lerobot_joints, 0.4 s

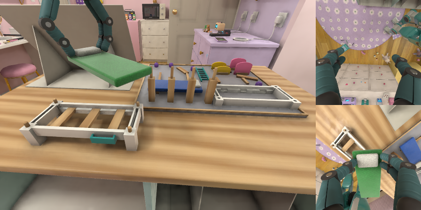R joints 96 57 -80 90 -81 85 -38, 502 -182 989, -1 0 -100, 2 -100 0, 53, tips 0 -35 145, 12 35 147, -12 35 147. L joints 67 112 -43 124 -64 93 -104, 300 389 1097, 0 0 -100, -76 -65 0, 112, tips 0 66 145, 12 -64 147, -12 -64 147. Torso joints 484. Base. Head -46 35. Camera 170 -63 1056, 57 -59 -57, -72 -70 0
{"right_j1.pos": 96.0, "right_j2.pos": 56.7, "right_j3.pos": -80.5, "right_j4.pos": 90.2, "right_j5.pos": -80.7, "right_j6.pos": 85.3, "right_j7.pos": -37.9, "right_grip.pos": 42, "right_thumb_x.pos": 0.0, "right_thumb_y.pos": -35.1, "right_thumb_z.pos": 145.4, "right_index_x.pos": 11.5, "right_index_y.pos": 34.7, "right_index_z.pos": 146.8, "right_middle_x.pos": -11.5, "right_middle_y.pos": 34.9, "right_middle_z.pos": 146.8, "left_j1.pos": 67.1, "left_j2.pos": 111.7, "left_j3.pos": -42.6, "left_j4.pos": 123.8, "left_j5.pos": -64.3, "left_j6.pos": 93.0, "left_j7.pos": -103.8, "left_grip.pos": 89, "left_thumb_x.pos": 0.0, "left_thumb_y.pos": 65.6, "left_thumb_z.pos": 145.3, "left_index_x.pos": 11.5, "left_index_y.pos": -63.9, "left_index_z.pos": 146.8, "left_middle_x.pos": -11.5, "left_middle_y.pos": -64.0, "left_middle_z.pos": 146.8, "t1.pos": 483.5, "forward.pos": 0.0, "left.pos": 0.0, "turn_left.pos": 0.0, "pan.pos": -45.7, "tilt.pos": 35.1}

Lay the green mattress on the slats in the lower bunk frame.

{"right_j1.pos": 94.9, "right_j2.pos": 43.7, "right_j3.pos": -82.2, "right_j4.pos": 82.8, "right_j5.pos": -83.9, "right_j6.pos": 82.6, "right_j7.pos": -60.7, "right_grip.pos": 30, "right_thumb_x.pos": 0.0, "right_thumb_y.pos": -14.6, "right_thumb_z.pos": 140.5, "right_index_x.pos": 11.5, "right_index_y.pos": 18.4, "right_index_z.pos": 143.6, "right_middle_x.pos": -11.5, "right_middle_y.pos": 18.6, "right_middle_z.pos": 143.6, "left_j1.pos": 66.9, "left_j2.pos": 111.3, "left_j3.pos": -42.8, "left_j4.pos": 123.7, "left_j5.pos": -64.5, "left_j6.pos": 93.0, "left_j7.pos": -103.8, "left_grip.pos": 89, "left_thumb_x.pos": 0.0, "left_thumb_y.pos": 65.6, "left_thumb_z.pos": 145.3, "left_index_x.pos": 11.5, "left_index_y.pos": -64.7, "left_index_z.pos": 146.7, "left_middle_x.pos": -11.5, "left_middle_y.pos": -64.8, "left_middle_z.pos": 146.6, "t1.pos": 484.6, "forward.pos": 0.1, "left.pos": 0.1, "turn_left.pos": 0.0, "pan.pos": -45.6, "tilt.pos": 35.0}
